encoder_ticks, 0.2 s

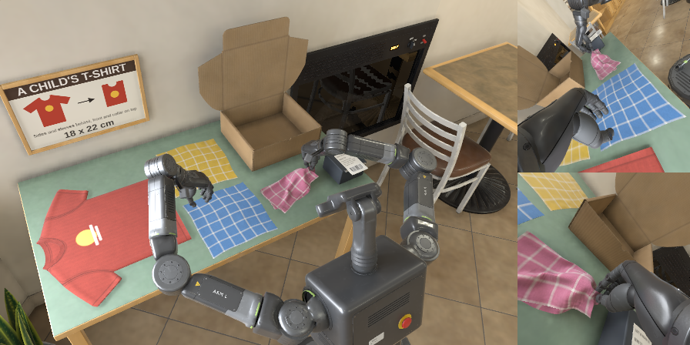R joints 120 46 -81 104 69 -87 49, 606 -204 73, 0 -13 -99, 100 8 -1, 0, tips 15 38 125, 23 52 126, 2 50 126, -12 47 122, -27 49 110. L joints 122 45 -79 66 124 -93 -56, 602 249 122, 0 0 -100, -8 100 0, 29, tips 15 -25 124, 21 -69 125, 4 -69 125, -12 -69 122, -27 -71 109. Torso joints 91. Base. Camera -236 574 1157, 59 -38 -71, -51 -86 4
3410,2574,1127,3233,2830,1056,2608,0,15,38,125,23,52,126,2,50,126,-12,47,122,-27,49,110,3438,2563,1146,2804,3454,992,1411,29,15,-25,124,21,-69,125,4,-69,125,-12,-69,122,-27,-71,109,91,0,0,2048

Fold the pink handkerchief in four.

3438,2523,1126,3219,2838,1014,2621,0,19,70,110,20,36,119,5,39,120,-12,47,122,-28,50,110,3437,2563,1146,2804,3454,993,1410,29,15,-24,124,21,-69,125,4,-69,125,-12,-70,122,-28,-71,109,91,0,0,2048
